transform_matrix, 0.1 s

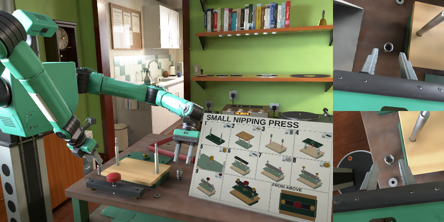R 384 -5 71, 0 57 -82, 100 2 1, 42. L 709 140 71, 1 -57 -82, -100 -1 0, 42. Base. Camera 1148 -758 483, -48 85 -21, 88 48 -3
right matrix: -0.017 1.000 -0.003 0.384 0.820 0.016 0.572 -0.005 0.572 0.007 -0.821 0.071; gripper: 0.042
left matrix: 0.011 -1.000 0.007 0.709 -0.823 -0.013 -0.568 0.140 0.568 0.001 -0.823 0.071; gripper: 0.042
base: 0.000 0.000 0.000

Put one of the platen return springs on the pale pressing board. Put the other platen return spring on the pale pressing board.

right matrix: -0.017 1.000 -0.003 0.384 0.821 0.015 0.571 -0.005 0.571 0.007 -0.821 0.065; gripper: 0.043
left matrix: 0.004 -1.000 0.001 0.711 -0.823 -0.004 -0.569 0.140 0.568 0.002 -0.823 0.065
